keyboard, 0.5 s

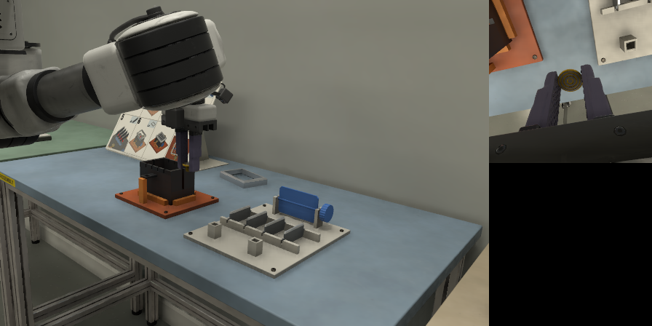R -103 215 820, 1 100 0, 76 -1 -65, 24. Base. Camera 346, 1 25 97, 100 -4 0

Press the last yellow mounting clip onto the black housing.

> a84 f6 w82 x24
